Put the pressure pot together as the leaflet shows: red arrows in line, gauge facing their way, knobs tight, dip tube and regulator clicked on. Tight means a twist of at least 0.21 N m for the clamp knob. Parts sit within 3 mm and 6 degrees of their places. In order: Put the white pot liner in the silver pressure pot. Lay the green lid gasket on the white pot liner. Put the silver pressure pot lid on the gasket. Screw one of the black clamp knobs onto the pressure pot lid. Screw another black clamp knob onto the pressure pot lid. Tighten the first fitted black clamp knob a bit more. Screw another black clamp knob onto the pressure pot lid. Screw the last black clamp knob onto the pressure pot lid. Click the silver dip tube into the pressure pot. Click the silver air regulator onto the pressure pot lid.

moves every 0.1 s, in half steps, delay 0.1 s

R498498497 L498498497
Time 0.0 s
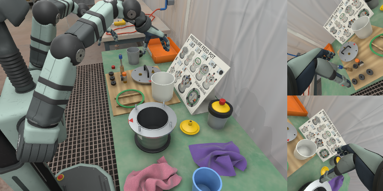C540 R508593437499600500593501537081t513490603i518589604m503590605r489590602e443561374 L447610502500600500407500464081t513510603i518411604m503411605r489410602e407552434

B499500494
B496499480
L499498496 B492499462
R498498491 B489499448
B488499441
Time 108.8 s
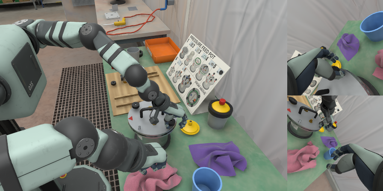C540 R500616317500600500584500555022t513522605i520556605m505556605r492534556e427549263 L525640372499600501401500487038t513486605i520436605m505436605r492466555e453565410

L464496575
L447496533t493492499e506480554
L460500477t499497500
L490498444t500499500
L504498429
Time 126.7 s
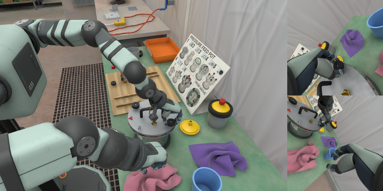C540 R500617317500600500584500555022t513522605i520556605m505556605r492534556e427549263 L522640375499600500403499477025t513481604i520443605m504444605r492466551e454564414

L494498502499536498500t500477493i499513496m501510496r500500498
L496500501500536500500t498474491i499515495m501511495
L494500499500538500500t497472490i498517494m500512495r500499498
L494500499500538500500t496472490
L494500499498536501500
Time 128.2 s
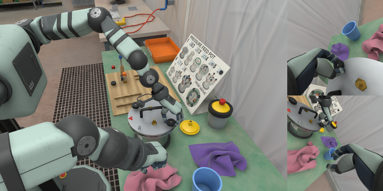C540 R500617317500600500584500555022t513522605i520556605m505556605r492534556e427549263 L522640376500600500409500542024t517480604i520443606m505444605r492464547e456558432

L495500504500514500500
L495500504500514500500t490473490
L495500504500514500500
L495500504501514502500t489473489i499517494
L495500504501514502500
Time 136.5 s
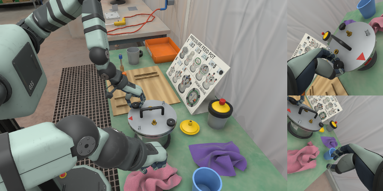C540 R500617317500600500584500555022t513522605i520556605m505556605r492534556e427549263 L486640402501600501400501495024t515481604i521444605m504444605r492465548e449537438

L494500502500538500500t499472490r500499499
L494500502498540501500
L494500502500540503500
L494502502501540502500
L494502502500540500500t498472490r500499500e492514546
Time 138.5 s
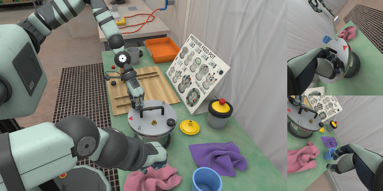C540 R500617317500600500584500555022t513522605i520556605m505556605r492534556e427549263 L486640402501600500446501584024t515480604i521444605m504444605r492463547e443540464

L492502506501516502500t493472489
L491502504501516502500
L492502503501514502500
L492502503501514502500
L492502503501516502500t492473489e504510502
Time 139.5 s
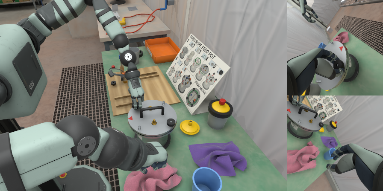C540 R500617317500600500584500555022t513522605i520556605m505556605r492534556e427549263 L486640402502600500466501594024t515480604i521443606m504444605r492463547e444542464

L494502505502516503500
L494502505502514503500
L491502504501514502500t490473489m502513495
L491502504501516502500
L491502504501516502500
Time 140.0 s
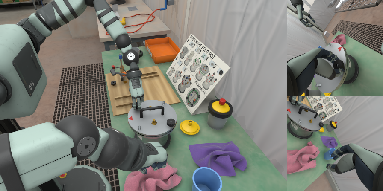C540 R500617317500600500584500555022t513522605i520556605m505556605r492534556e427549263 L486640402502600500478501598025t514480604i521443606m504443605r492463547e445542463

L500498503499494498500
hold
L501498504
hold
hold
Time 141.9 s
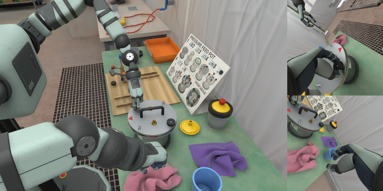C540 R500617317500600500584500555022t513522605i520556605m505556605r492534556e427549263 L486640402502600498475502597029t512483605i521442606m507441606r492463547e444543463

Lt499502499i500497500m500497500
Lt499505499i500493499m500493499r500501502
Lt500508499i500491499m499491499r500502505
Lt501505500i500493500m499494499r500502506
Lr500502505
Lt501500500r500501504
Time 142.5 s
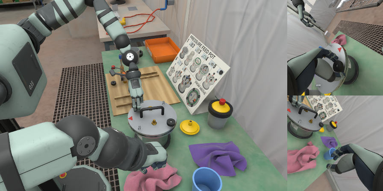C540 R500617317500600500584500555022t513522605i520556605m505556605r492534556e427549263 L486640402502600498476502597045t512490604i521433605m506432605r492466552e444543463

Li499500500
Lt501499501
L497494502
L500470507503504500500
L501450517503502500500
L494464552500492500500
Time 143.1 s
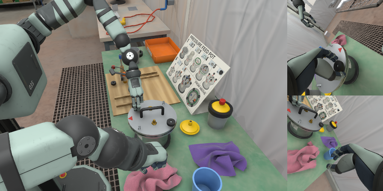C540 R500617317500600500584500555022t513522605i520556605m505556605r492534556e427549263 L486637403502600499477501597045t513489605i520433605m506432605r492466555e444541463

L485492589500482500500
L484510611500478500500
L485518612498478501500
L485522612500476503500
L484520608501476502500e455518557
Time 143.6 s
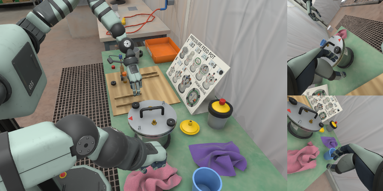C540 R500616317500600500584500555022t513522605i520556605m505556605r492534556e427549263 L484635425502600499463501593044t513489605i520433605m506432605r492466555e433538477

L483520606501476502500
L478522607500476500500
L472524609500476500500
L467526605501476502500
L459526601501478502500
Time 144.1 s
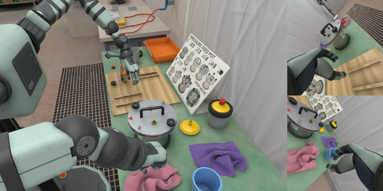C540 R500616317500600500584500555022t513522605i520556605m505556605r492534556e427549263 L480641454501600500443501582044t513489605i520433605m506432605r492466555e420542491

L453528596502478499500
L442528589500476500500e431524538
L431530580501476502500
L421532575501476502500
L420534566501478502500
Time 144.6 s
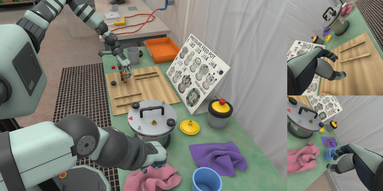C540 R500616318500600500584500555022t513522605i520556605m505556605r492534556e427549263 L467649480500600500426500568044t513489605i520433605m506432605r492466555e402548501

L422540559501478502500
L430546550501482502500
L456550531500490500500
L480550513500496500500
L495532504
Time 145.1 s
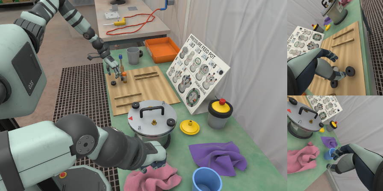C540 R500616318500600500584500555022t513522605i520556605m505556605r492534556e427549263 L449660495500600501416500554044t513489605i520433605m506432605r492466555e389555505

hold
hold
hold
hold
hold
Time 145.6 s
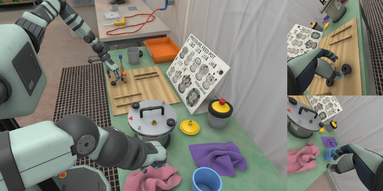C540 R500616318500600500584500555022t513522605i520556605m505556605r492534556e427549263 L449664495500600501416499554044t513489605i520433605m506432605r492466555e389559506

L498498497
hold
hold
hold
L491516502t500497499i500502500m500503500e488524504
L488536504500498500500t500496499m500502500e485544507
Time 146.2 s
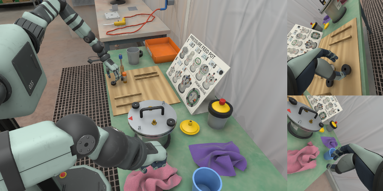C540 R500616318500600500584500555022t513522605i520556605m505556605r492534556e427549263 L449664495500600501416499554044t513489605i520433605m506432605r492466555e389559506

L490544503t500499500i500501500m500501500
L494538505t500499500i500501500
L497522502t500501500m500501500
hold
L499498498
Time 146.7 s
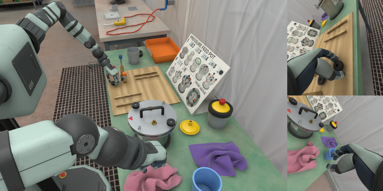C540 R500616318500600500584500555022t513522605i520556605m505556605r492534556e427549263 L447674496499600500415499553040t513486604i520434605m506434605r492466555e386569507

hold
Lt500498500i500502500m500501500
Lt500495500i500505500m500504500
Lm500504500
Lt500496500i500505500m500504500
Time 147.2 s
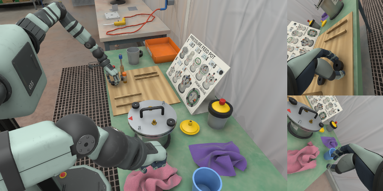C540 R500616318500600500584500555022t513522605i520556605m505556605r492534556e427549263 L447674496500600501415499553035t513484604i520438605m506437605r492466555e386569507

Lt500496500i500505500m500504500
Li500505500m500504500
Lt500501500i500505500m500502500
Lt500497500i500501500m500501500
Lt500492498i500502499m500502499r500500498
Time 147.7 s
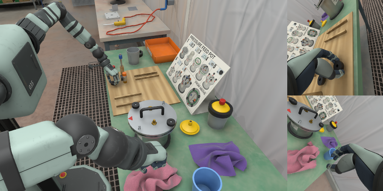C540 R500616318500600500584500555022t513522605i520556605m505556605r492534556e427549263 L447674496500600501415499553029t513483604i520443606m506441605r492466555e386569507

Lt501486497i500503498m499504498
Lt501488497i499504498r500500497
Lt501489498i499506499m500506499
Lr500500498
Lr500500498
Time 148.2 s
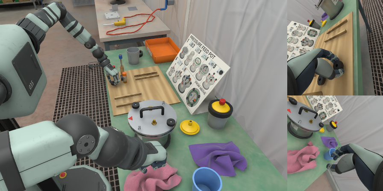C540 R500616318500600500584500555022t513522605i520556605m505556605r492534556e427549263 L447674496500600501415499553026t513480604i520442605m505440605r492466552e386569507

Lm500506498r500500498
L498494497
L499476496r500500498e503478498
L500454497e512450496
L509432488
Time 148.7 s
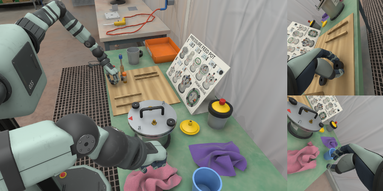C540 R500616318500600500584500555022t513522605i520556605m505556605r492534556e427549263 L447670495500600501415499553026t513481604i520443605m506441605r492466549e386567507

L516414478r500499499
L533416460500494500500
L547430446500488500500
L559446435500486500500r500499499
L564458429500484500500
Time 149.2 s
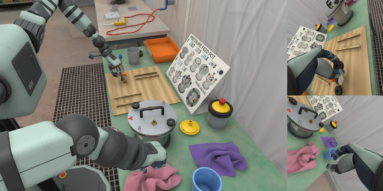C540 R500616317500600500584500555022t513522605i520556605m505556605r492534556e427549263 L456651486500600501412499548026t513481604i520443605m506441605r492465548e391549503

L564464426500484500500
L563466424500484500500
L557466419502484499500e565478473
L552466413500484497500e571474464
L545466410499484498500e576470455
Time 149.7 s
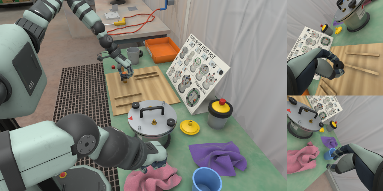C540 R500616318500600500584500555022t513522605i520556605m505556605r492534556e427549263 L473642465499600501406499535026t513481604i520443605m506441605r492465547e405543498

L540468407500484500500e581464441
L533472405500484500500e581466431
L531472401500484497500
L528472401500484497500
L524474399499484498500
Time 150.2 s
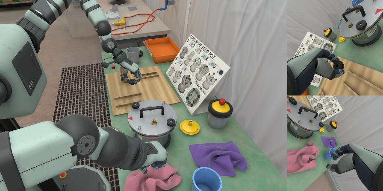C540 R500616317500600500584500555022t513522605i520556605m505556605r492534556e427549263 L482635439500600501402500521026t513481604i520443605m506441605r492465547e425534482

L518474398499484498500
L515474398500484500500
L514476399500484500500
L512476400499484498500
L512476400499484498500e520496394
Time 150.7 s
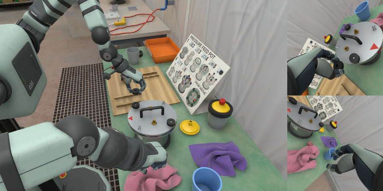C540 R500617317500600500584500555022t513522605i520556605m505556605r492534556e427549263 L487629411500600501400500507026t513481604i520443605m506441605r492465547e439526452

L511476399500482500500e513502398
L511478399500482500500e511512406
L513478398499484498500e508518408
L510494404499486498500e508526411
L509516413499488498500e516548422
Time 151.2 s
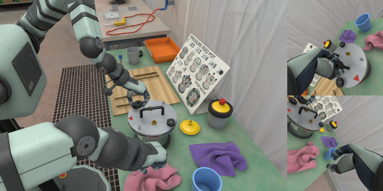C540 R500616317500600500584500555022t513522605i520556605m505556605r492534556e427549263 L490624383500600500400500491026t513481604i520443605m506441605r492465547e442527426

L504534442e528562454
L501544474500498500500e529560483
L500534497e522542496
hold
hold
